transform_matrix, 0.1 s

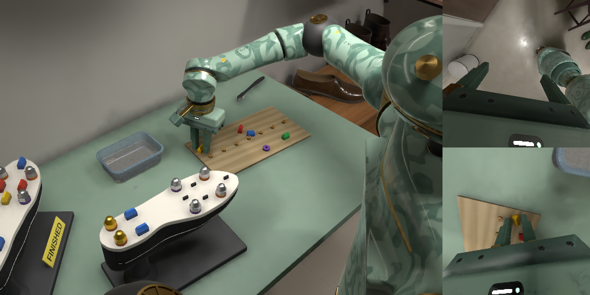R 515 -384 24, 0 1 -100, 97 -23 0, 22. L 202 580 301, 0 0 -100, 0 -100 0, 110. Base. Camera 273 466 787, 16 -74 -66, -97 -23 2
right matrix: 0.232 0.973 0.000 0.515 0.973 -0.232 0.010 -0.384 0.010 -0.002 -1.000 0.024; gripper: 0.022
left matrix: 1.000 0.000 -0.001 0.202 0.000 -1.000 0.000 0.580 -0.001 0.000 -1.000 0.301; gripper: 0.110
base: 0.000 0.000 0.000

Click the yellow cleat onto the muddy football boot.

right matrix: 0.234 0.972 0.000 0.516 0.972 -0.234 0.011 -0.384 0.011 -0.003 -1.000 0.024; gripper: 0.000
left matrix: 1.000 0.000 0.000 0.202 0.000 -1.000 0.000 0.580 0.000 0.000 -1.000 0.301
